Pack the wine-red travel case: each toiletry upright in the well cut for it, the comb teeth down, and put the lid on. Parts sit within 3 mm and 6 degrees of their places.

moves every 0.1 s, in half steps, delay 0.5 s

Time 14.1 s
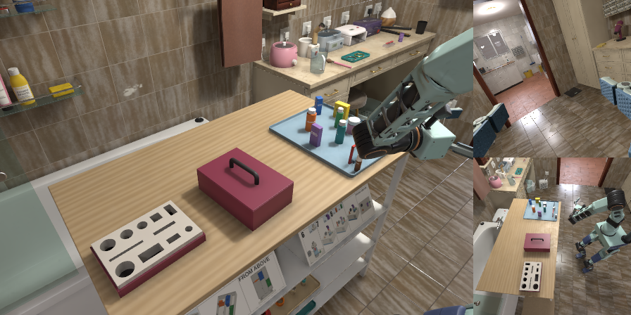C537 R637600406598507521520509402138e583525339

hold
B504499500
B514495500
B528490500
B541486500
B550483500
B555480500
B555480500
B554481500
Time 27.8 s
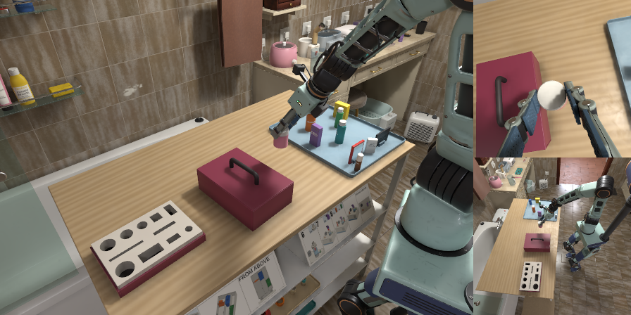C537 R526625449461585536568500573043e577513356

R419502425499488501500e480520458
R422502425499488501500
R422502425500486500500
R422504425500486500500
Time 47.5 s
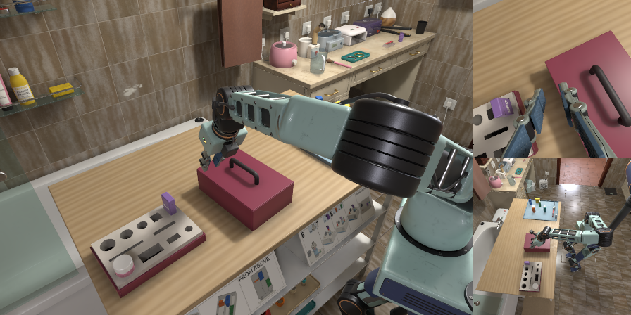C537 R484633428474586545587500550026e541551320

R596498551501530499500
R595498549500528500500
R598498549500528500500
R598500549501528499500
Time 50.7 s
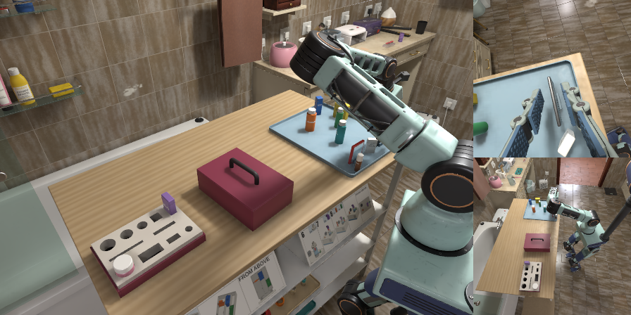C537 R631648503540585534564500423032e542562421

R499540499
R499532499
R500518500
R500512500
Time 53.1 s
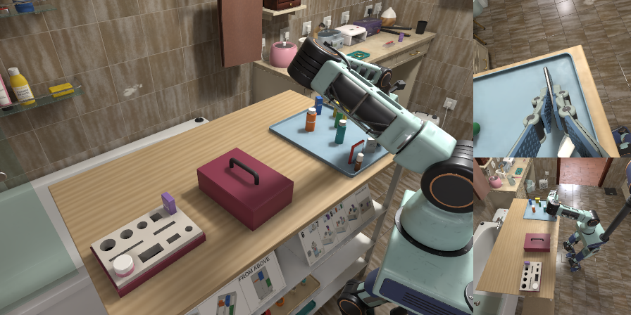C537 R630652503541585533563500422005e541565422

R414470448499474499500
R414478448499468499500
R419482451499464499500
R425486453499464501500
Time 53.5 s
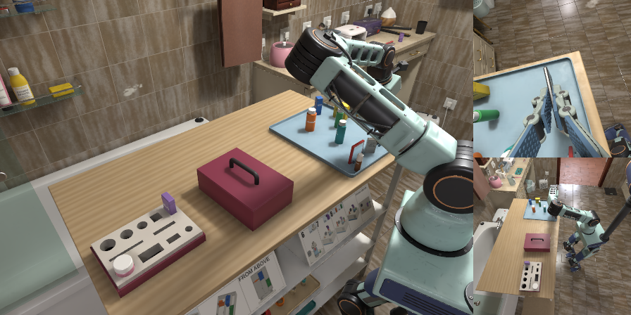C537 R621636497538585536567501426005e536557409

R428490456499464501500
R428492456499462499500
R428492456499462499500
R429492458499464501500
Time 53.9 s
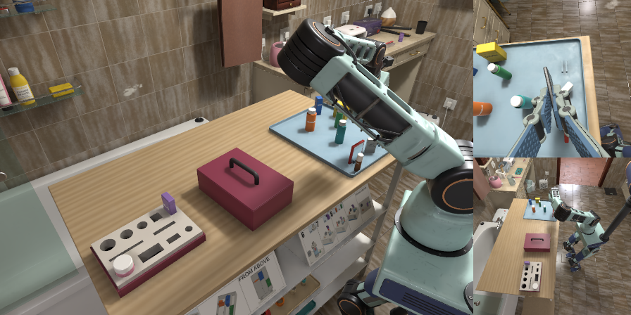C537 R603630486530585544582500443005e532547386

R428494456499464501500e531470432
R428494456500464500500e531474435
R428496456500464500500e537476441
R428496456499464501500e540476446
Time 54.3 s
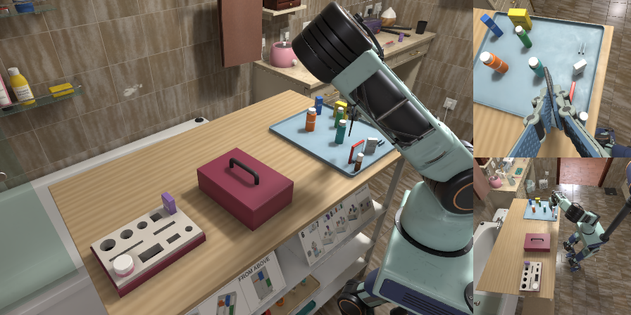C537 R587628476517585550595499469005e537537368

R429496458499464501500e541478453
R428498456499462501500e542480457
R428498456500462500500e542482460
R429498455500464500500
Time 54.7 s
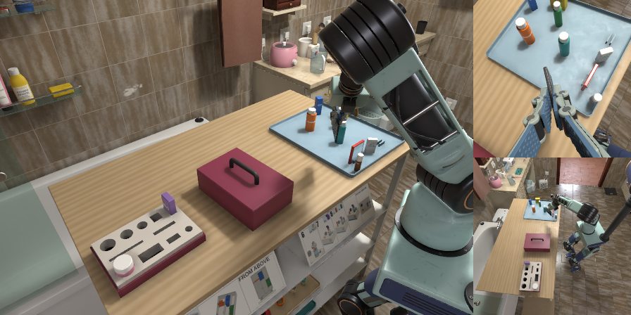C537 R571627466503585553600499496005e544531353

R429498455499464501500
R426498455499462501500
R428498456499462501500
R426498455499462501500
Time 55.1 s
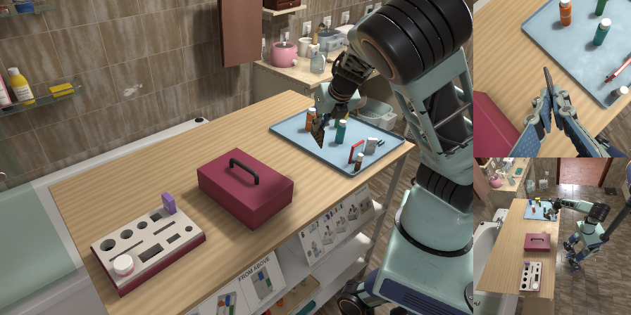C537 R555626457488585551597499524005e553528343

R429498455500462500500
R428500453500464500500
R428500453499464501500
R429500455499462501500
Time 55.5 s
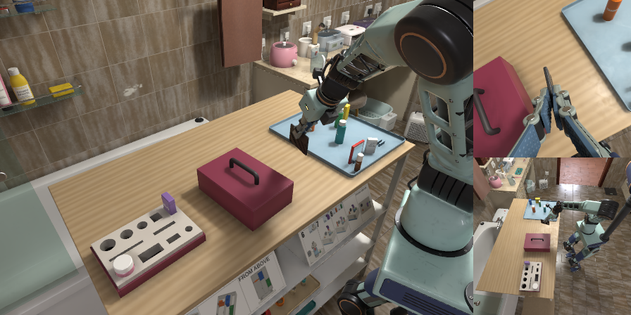C537 R539626447474585546587500550005e561524337

R429500455499462501500
R428502453499464501500
R428500453499464501500
R429500455500462503500
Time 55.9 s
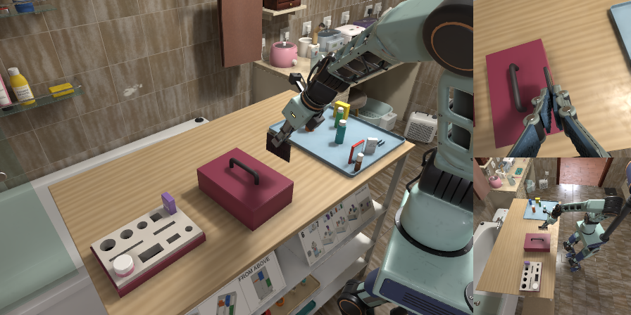C537 R521626436462585536567499574005e566522337

R431502456500462503500
R428502453499462501500
R428502453500464500500
R428502453500464500500
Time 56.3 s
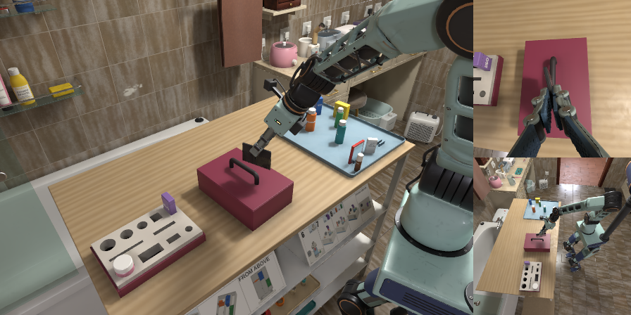C537 R507626427454585525547500588005e569519342

R431504453499464501500
R431504453499464501500
R429506455499462501500
R429506455499462501500
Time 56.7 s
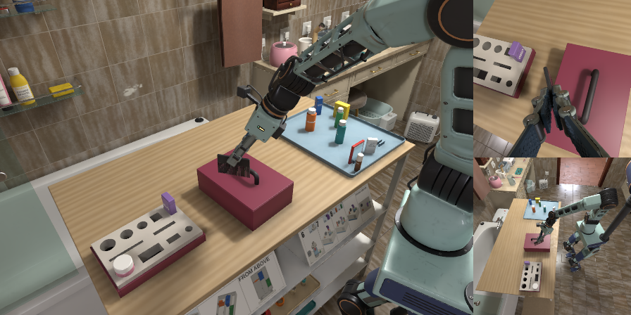C537 R491626417449585511521499598005e567519347

R431506456499464501500e451530504
R431506453500464503500e449534503
R431508453500464503500
R429510455499464501500
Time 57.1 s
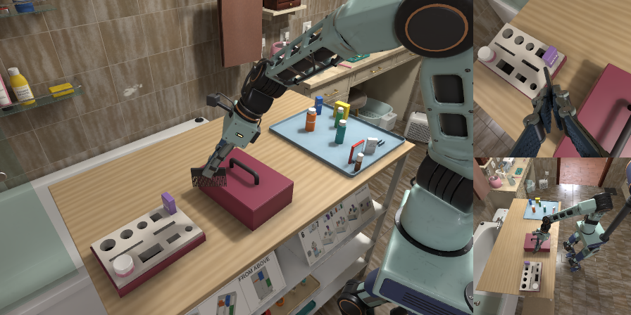C537 R476627407448585496493500600005e558523349

R425512453499464501500
R422514451500464503500
R419520448500468503500
R416526448499474501500
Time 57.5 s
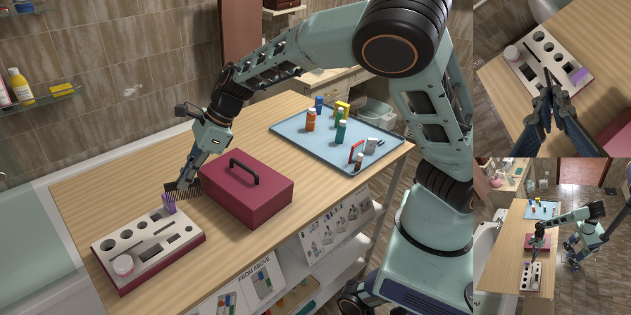C537 R460629397451585482466500594005e547530350

R416536448499480501500
R426544455500486503500
R450554470e465554499
R476558487e477538494
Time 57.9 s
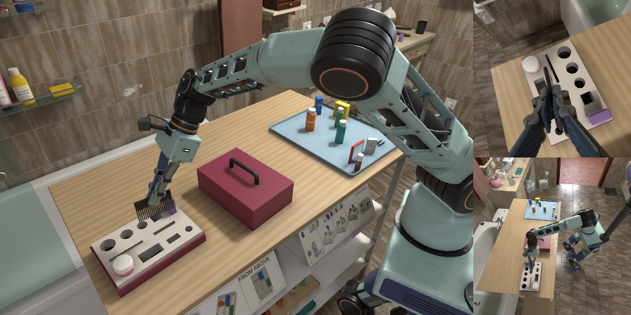C537 R443632386458585470442500581005e535541353

R493544496
R500526500
R501512501
hold
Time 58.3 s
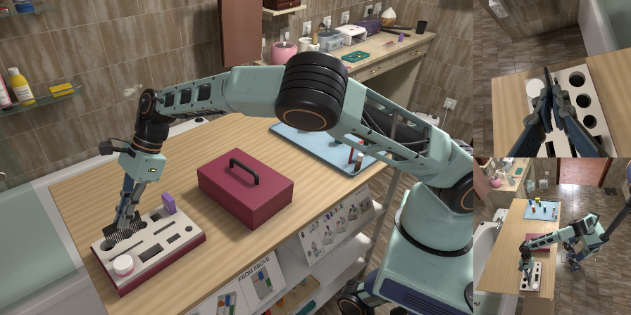C537 R428642376462586465432500574005e524554355

hold
hold
R501502501
R503506503
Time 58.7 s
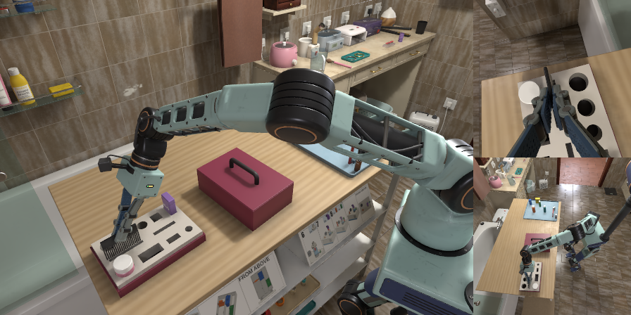C537 R427648376461585465433499574005e523558355

R501508504
R501508504
R501508504500498500500
R501508501
R500510500
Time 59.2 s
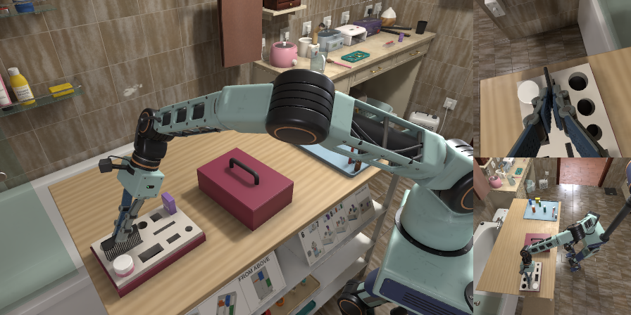C537 R427649376461585465433499574005e523558355

R500510500
R500510500
R501510501
R501512501
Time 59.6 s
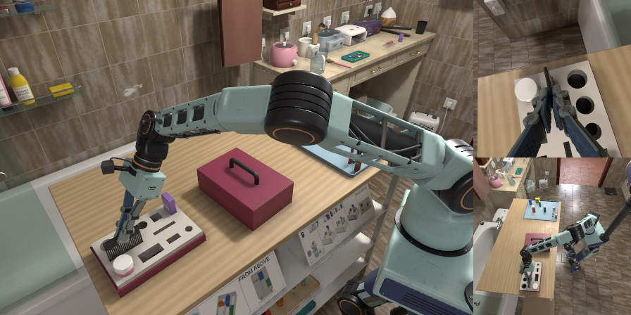C537 R427651377461585465432499574005e522559356

R500512500
R500510500
R500510500
R500512500
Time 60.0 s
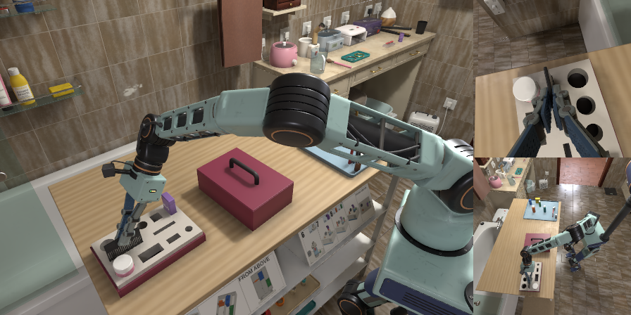C537 R427653377461585465432499573005e522560356

R500512500
R500510500
R500510500
R500510500
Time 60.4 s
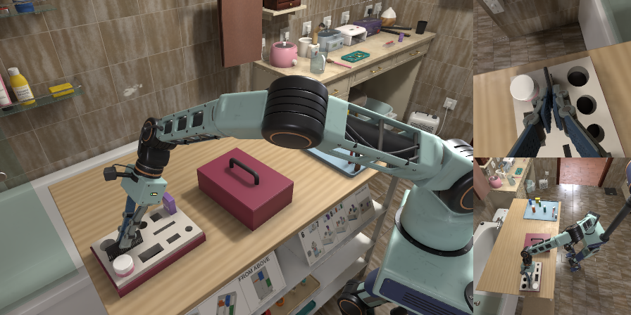C537 R427656377461585465432499574005e521561356

R500510500
R500510500
hold
R500502500
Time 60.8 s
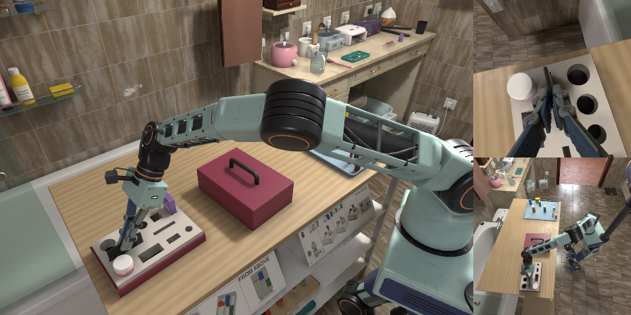C537 R427658377461585465432499574005e520562356

hold
hold
hold
hold
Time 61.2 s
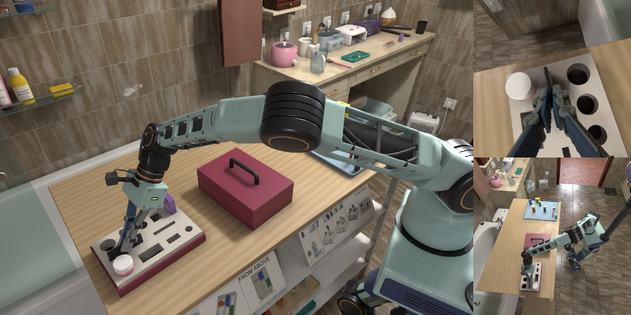C537 R427659377461585465432499574005e520562356

hold
R500502500500500500510
R501502499500500500508
hold
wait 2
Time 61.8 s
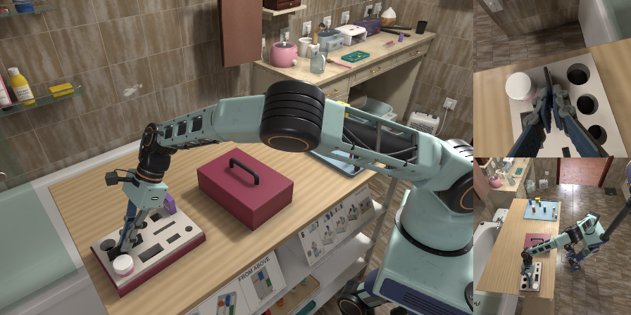C537 R427659377461585465432499574005e520562356

R500488500
R500472500
R507450504
R517430511500502500500
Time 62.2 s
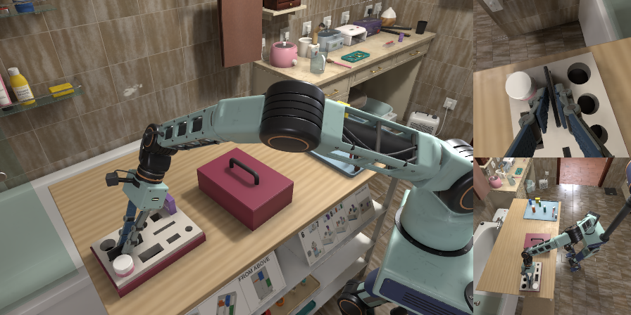C537 R428659377461585465432499574014e520562356

R540428525499506499500
R565442539499512499500
R584458549500518497500
R589468552500524497500
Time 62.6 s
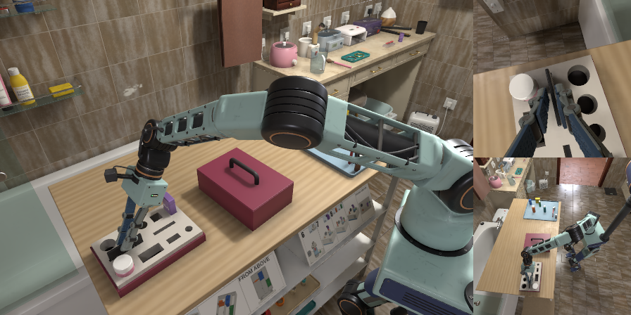C537 R428653377461585465432499574014e522559356

R589476555500528497500e549444487
R589482555499534496500
R589486555499536496500
R589488555500536494500
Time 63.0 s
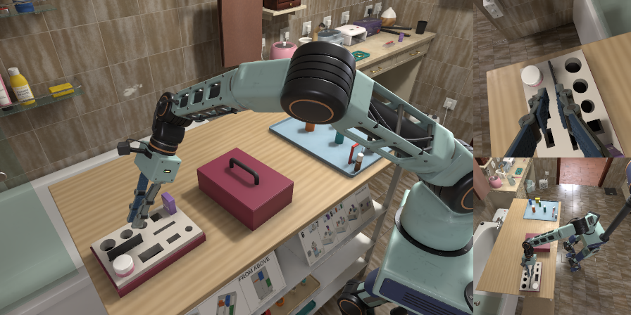C537 R441640385458585468440500580014e531544355

R589490555500536494500
R591492556500538494500e549466496
R592494558499538496500e547470496
R589494555499536496540
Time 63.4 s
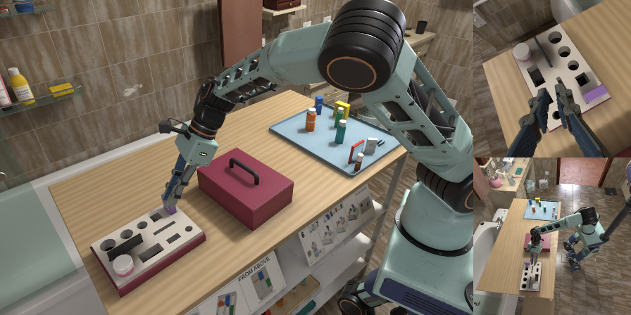C537 R461635397452585478461501592014e543532353

R591496556500538494540
R589496555500538494540
R591498556499538496538e540480503
R592498558499538496500e535484501
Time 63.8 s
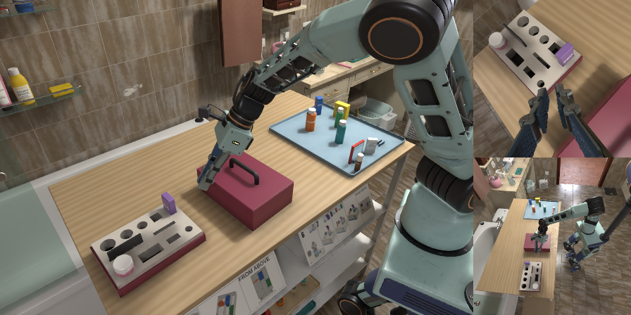C537 R481633409450586491488503599014e555524353

R589498555500536494500e531486500
R592498558501538496500e524490499
R589500558500538497500e513496496
R591500556499538496500e501500496
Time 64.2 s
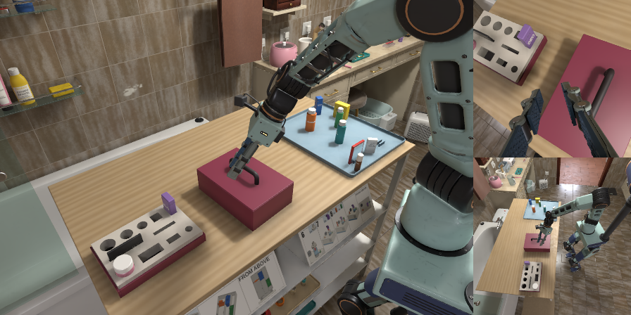C537 R503632422451587506520505598055e565518355

R591500556499538496500e494502497
R591500556500538494500e487504501
R592502558500538494500e482506507
R591502556500536497500e479508513
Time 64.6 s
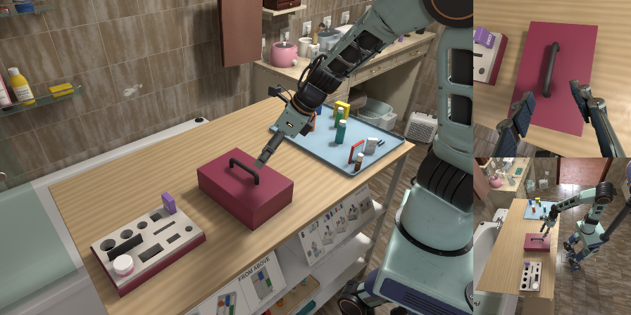C537 R521632433456588517544505590060e572515356

R591502556500538497500e480508520
R589502555499538496500
R589502555499538496500
R592504555500538494500
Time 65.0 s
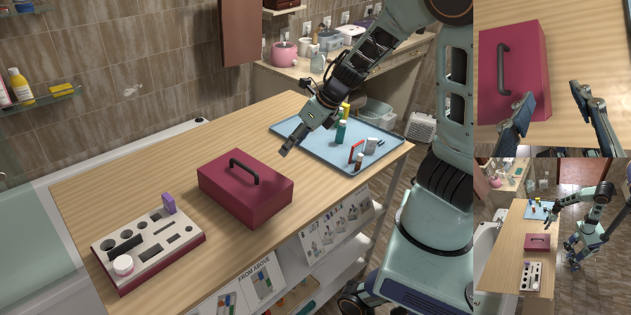C537 R541632445464589527568505574060e570515357

R592504555500538494500
R589504555500538497500
R589506555500536497500
R591508554499536496500
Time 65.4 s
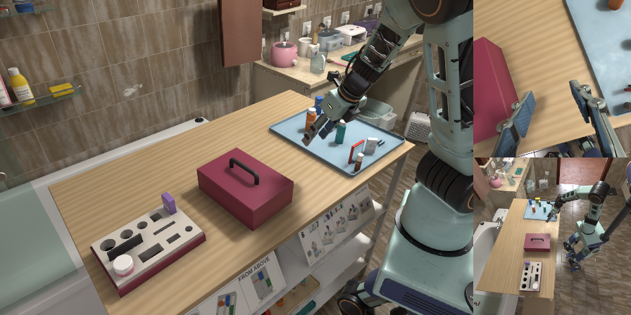C537 R561633457474590535585504552060e567516364

R595510555499536496500
R592510555500534497500
R592512555500528497500
R591516554500522497500
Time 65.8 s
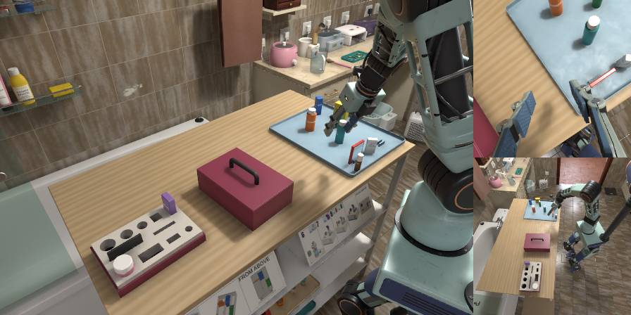C537 R581634469487591540597503526060e563519375

R578520547501514499500
R564522538501508499500
R542520525501504499500
R521518513
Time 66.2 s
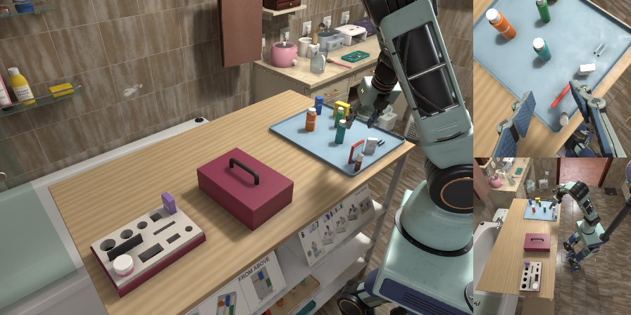C537 R602636481499592540600501501060e560524393

R507512504
hold
hold
hold
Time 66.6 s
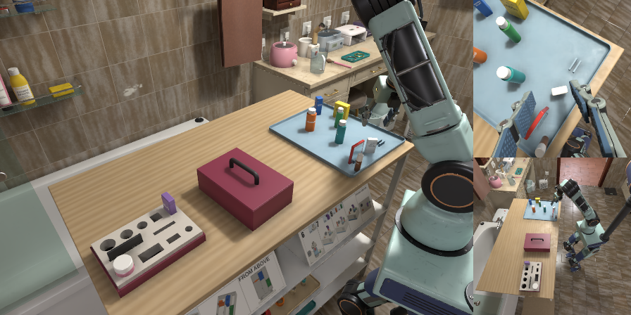C537 R617641490502592540600500493060e563530408

R499512499
R499528499500502500500
R499542499500504500500e492520523
R499550499500504500500e492524528
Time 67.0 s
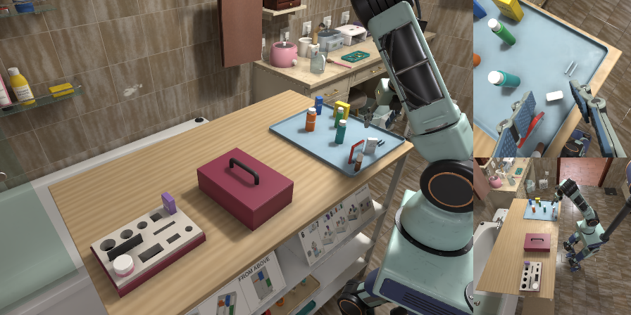C537 R618642490503591540600500493060e564530409

R499552499
R501548499
R501536499
R499524499
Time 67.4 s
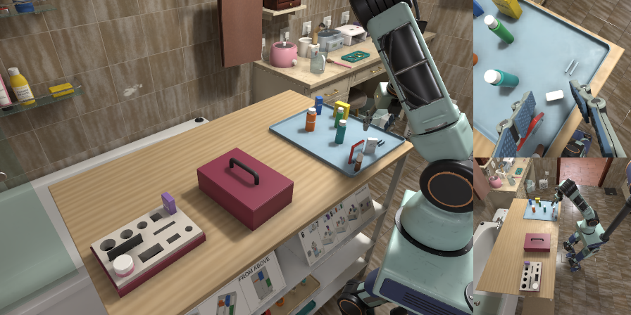C537 R617648490503591541600500492060e563532412

hold
R500502500
hold
R500500500500500500465
